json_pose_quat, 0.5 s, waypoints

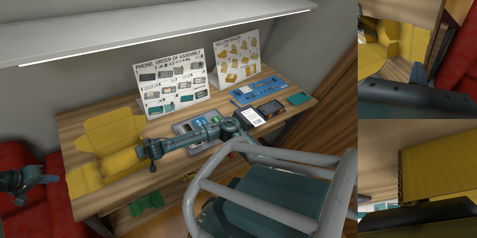R 547 55 22, 63 2 -78, -2 100 1, 9. L 534 419 71, 13 -59 -80, 5 81 -59, 0. Base. Camera 64 186 792, 55 -36 -75, -48 -87 6
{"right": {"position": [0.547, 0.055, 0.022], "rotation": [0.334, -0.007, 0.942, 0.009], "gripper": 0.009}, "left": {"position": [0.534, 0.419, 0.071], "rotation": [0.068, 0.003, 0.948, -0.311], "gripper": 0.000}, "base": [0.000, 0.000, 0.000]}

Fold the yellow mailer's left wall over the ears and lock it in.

{"right": {"position": [0.549, 0.054, 0.016], "rotation": [0.343, -0.004, 0.939, 0.008], "gripper": 0.000}, "left": {"position": [0.533, 0.428, 0.069], "rotation": [0.003, 0.001, 0.938, -0.346]}}
